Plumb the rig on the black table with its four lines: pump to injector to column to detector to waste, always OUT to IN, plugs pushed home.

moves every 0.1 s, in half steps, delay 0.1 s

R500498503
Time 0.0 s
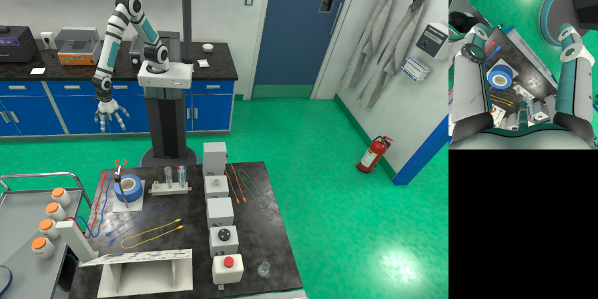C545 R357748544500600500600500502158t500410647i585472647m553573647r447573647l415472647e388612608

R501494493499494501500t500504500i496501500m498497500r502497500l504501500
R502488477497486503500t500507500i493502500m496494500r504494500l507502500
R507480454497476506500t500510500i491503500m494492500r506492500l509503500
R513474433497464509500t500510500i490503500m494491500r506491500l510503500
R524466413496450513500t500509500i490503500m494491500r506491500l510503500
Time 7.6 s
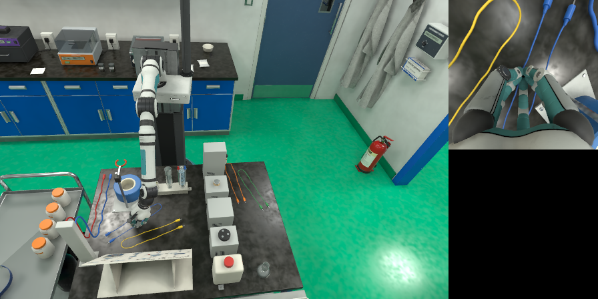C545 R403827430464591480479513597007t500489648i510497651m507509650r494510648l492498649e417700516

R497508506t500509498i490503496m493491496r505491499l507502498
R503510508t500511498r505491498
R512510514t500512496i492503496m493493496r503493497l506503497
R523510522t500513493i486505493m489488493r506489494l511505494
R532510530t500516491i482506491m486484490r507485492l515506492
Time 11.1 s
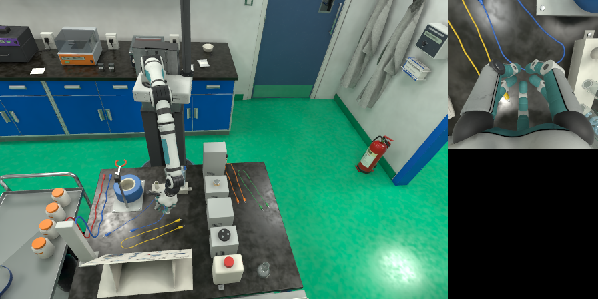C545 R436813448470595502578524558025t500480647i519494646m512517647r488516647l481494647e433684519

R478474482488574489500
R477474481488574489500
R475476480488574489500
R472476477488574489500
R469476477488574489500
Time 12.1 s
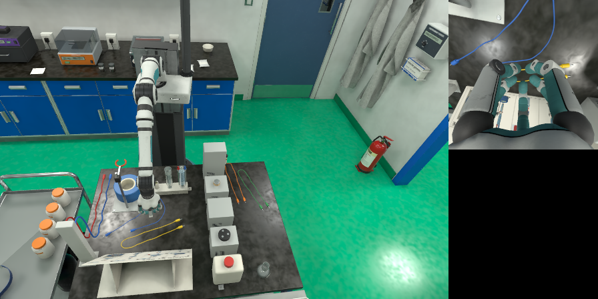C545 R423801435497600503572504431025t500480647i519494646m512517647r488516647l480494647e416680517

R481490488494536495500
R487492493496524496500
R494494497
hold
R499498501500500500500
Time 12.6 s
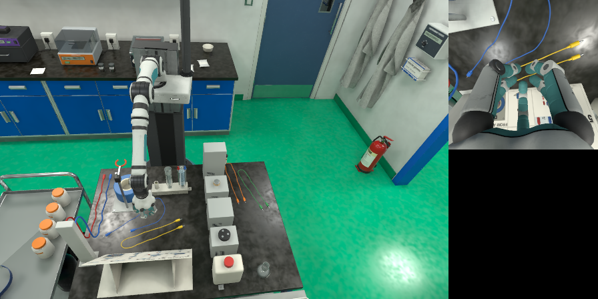C545 R420800433500600500557500418025t500480647i519494646m512517647r488516647l480494647e414679517

hold
R494500500t500498500i502500500m501501500r499501500l499500500
R481506494497496506500t500495500i505498500m503504500r497504500l495499500
R467514486493494513500t500492500i508497500m505507500r495507500l492497500
R455524477489492520500t500492500i508497500
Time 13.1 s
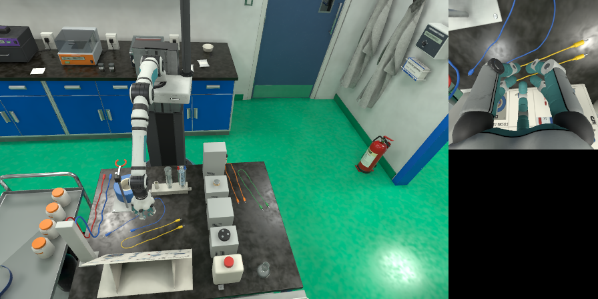C545 R417802431496600498559501419032t500475647i523492646m514519647r486519647l477493646e414681516

R449528472487488526500t500495500l495498500
R451530473487486529500m502502500
R455530477487488529500
R463530481485488527500
R468528484484488529500
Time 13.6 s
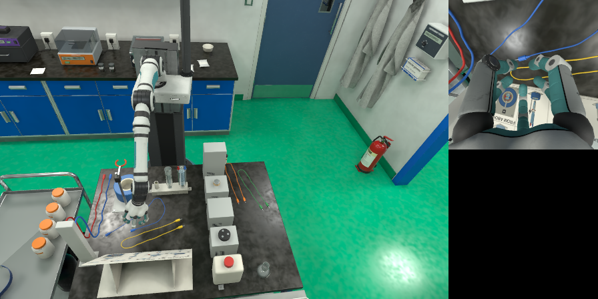C545 R404810423472595485566508426042t500471647i528491646m517524647r483523647l472491646e415691516

R476526488485488530500
R480528492485486530500
R484528493485486527500
R487528496487488526500
R491528497489492520500
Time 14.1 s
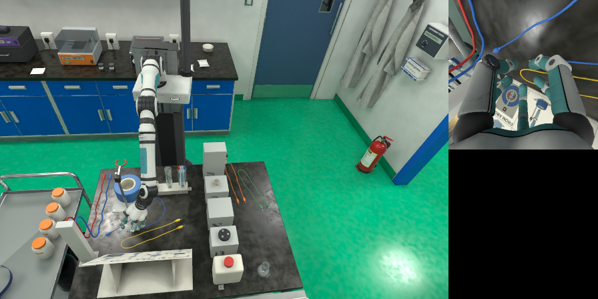C545 R398818420452582470572517432043t500471647i528490646m517524647r483523647l472491646e419700517

R493530499492496512500
R493526499496498504500
R496522502
R497514503
R497510503
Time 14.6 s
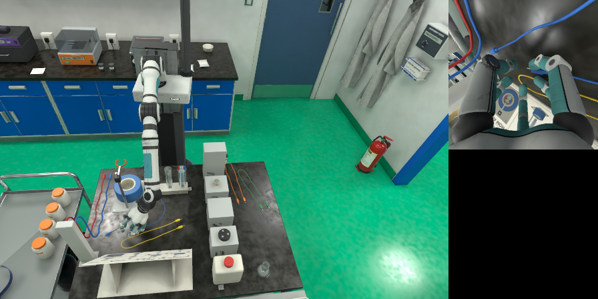C545 R397825420448579467572519433043t500471647i528490646m517524647r483523647l472491646e419709518

hold
hold
R499500501
hold
Ri500501501
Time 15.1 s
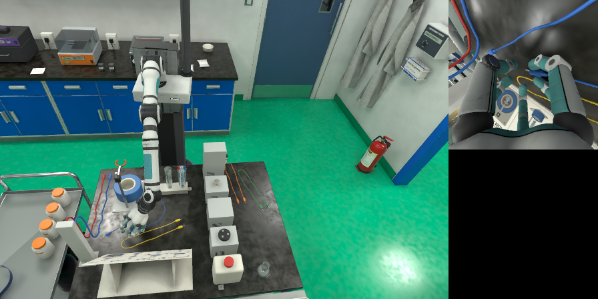C545 R397825419448579466572519433042t500471647i528490646m517523646r483523647l472491646e419710518

Rt500502500m499499500r502498500l501501500
R499500504t500505500i497502501m497496500r504495500l505502500
R500500506t500509500i494503500m495494500l508503500
R502502504t500505500i496502500m498496500r504495499l505501500
Rt500505500i496502500m497496500r504495499l505501500
R500500503t500503500i496502500m498497500l504501500
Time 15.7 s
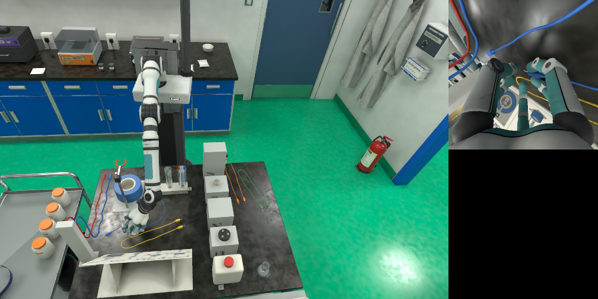C545 R398826420448579466572519433028t500478647i521492646m513518646r487518647l478493647e419711519

R502500504t500503498i497502498m498497498r502497498l504501498
Rt500505497i493503496m496494496r504495496l507503496
Ri494503496m496493496r504495496l507502496
R499492504t500504498i494503497m497493497r503495497l506502497
R505488510500502500500r502497499
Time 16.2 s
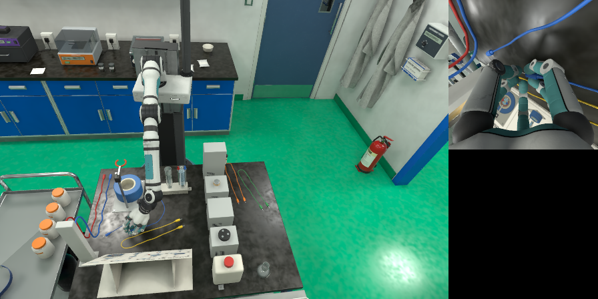C545 R398826420448579466572519433015t500484644i516492644m508515644r492511643l487495643e420710518

R518488519500504500500
R528490529500506500500t500501500
R532492533500506500500
R532496536500506500500
R532498536t500501500i497505498
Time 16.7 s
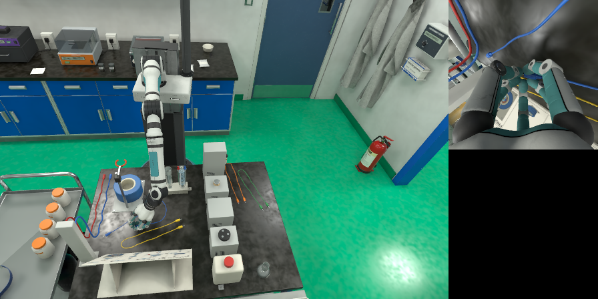C545 R406824427447579469569519430012t500486643i515491644m507515644r493510642l488496642e425703518

R531498534500504500500
R534500534501506499500i496505498m499495498r501499500l501501500
R531500531m499494498
R525502526500504500500
R515504519500504500500t500501500l501501499
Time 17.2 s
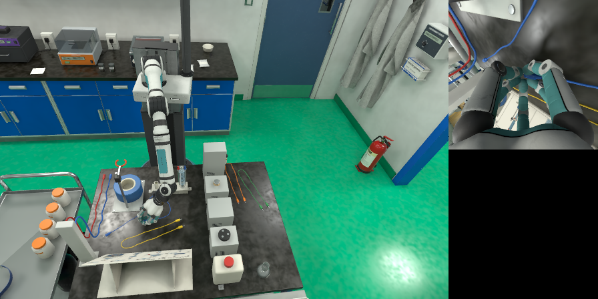C545 R414825435446579471566519427012t500486644i515492644m507515644r493510643l488496643e430699519

R506506511500504500500t500495503i504503503m505501503r496506504l494498504
R502504507i505503504m506501503
R500502503i505504503m507501503
R499498501t500498501m505499501
Ri501504500
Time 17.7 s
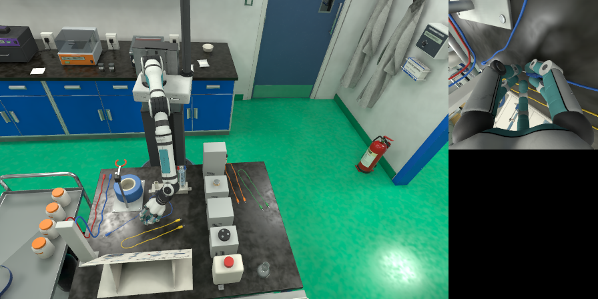C545 R415826436445579472565519426022t500482646i519493648m511517648r489515647l483494647e431700519

Ri501504500m503498500
Rt500498500i502504500m504499500r499501500l498500500
Rt500495500i505503500m506502500r497504500l495498500
R499498501t500492500i510501499m508505499r495507500l492497500
R499496501t500491500i512500499m510507499r494507500l491497500
R497494503t500494500i512499499m509507499
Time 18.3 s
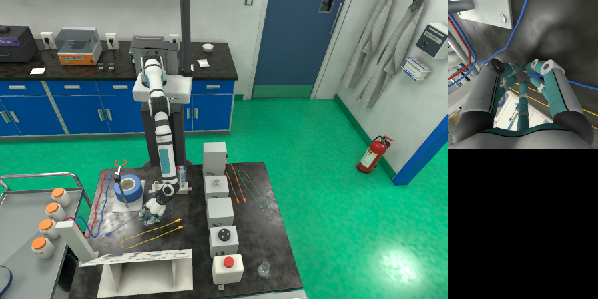C545 R415825436445579472565519426032t500475647i523493646m515519646r486519647l478492646e431700519

R499486504i510499500m507507500
R499476504501502499500i508498501m505506501
R500464500504506490500i501498501m500502501r500501500
R497456500506510479500i496499501m496498501
R497452500509514470500i494499500m495497500
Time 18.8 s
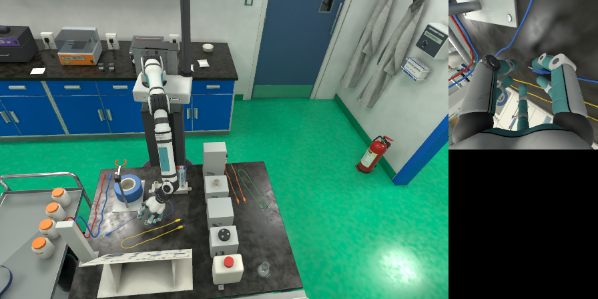C545 R416820436448582475564517425046t500471647i533491647m522527646r483523647l472491647e430691518

R499450501513516466500m496497500
R503450503513516463500
R503454503513518463500
R506458503513518463500
R509464503513518463500
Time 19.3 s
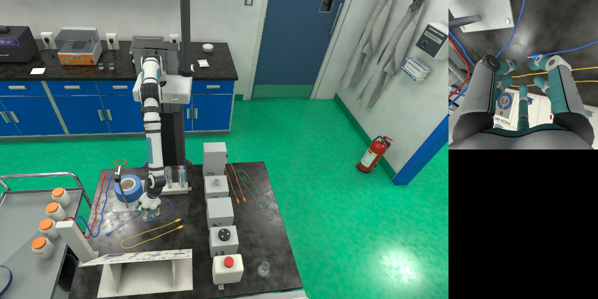C545 R417808437474596490555506417042t500471647i528491646m518523647r483524647l472491647e421678517

R507470501512516467500
R506480503510512471500
R504486504506508479500
R503490503504506487500
hold
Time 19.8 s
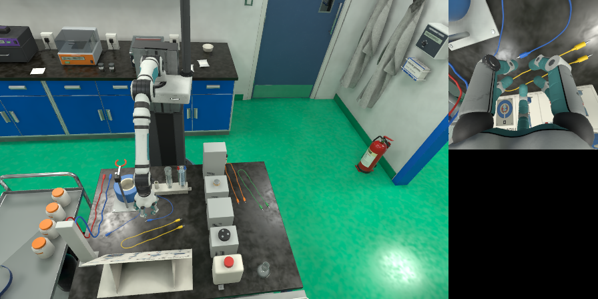C545 R420803437498600499546500411042t500471647i528491646m517523647r483524647l472491647e415675517

R500498503500500497500
hold
hold
hold
hold
R496496504
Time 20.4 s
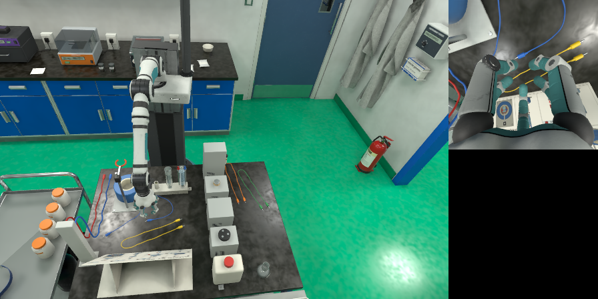C545 R421803438500600500545500411042t500471647i528491646m517523647r483524647l472491647e414675517

hold
R496496504
hold
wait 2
Rt500497501i504499502m501503501r498502501l496499502
Rt500482505i517494505m510514505r490514505l483495504
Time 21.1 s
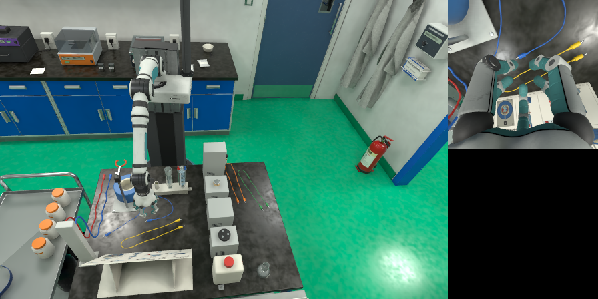C545 R420802438500600500545500411043t500471647i529491647m518524647r483524647l472491647e414675517

Rt500462505i557481500m522531505r477531505l443482500
Rt500450501i575476485m528539501r471539501l425475485
Rt500456495i565479479m527537495r473537495l435479480
hold
Rt500488496i516495488
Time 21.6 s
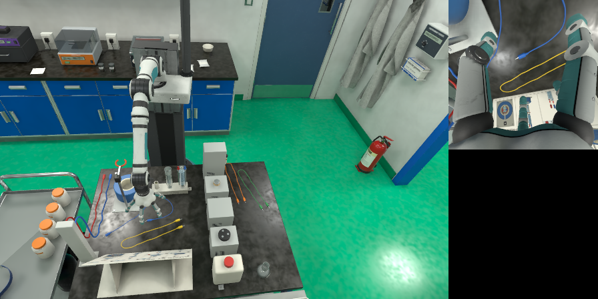C545 R420802438500600500545500411154t500414648i606465635m549568648r450568648l394466635e414675517

Rl493498494
Rt500499500i503499497
R497500500500502500500t500510500m498498500r502498500
R496504502500506500500t500514500m496495500r504495500
R494508503500510500500m494492500r506492500
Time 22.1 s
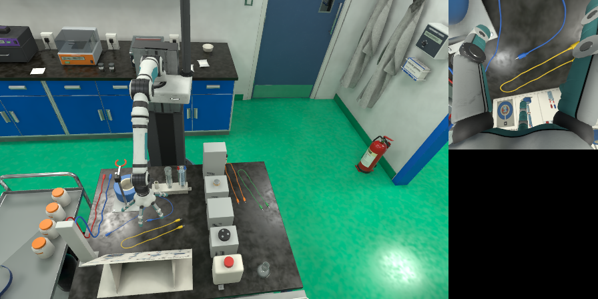C545 R420803438500600500544500410153t500418647i612464629m550570647r449570647l388464629e414675517

R494512503500512500500t500508500m494491500r506492500
R494516503500512500500t500506500m494491500r506491500
R494520503500512500500t500505500m494491500r506491500
R496520502500510500500t500504500m493491500r507491500
R496520502500510500500t500505500m493491500r507491500
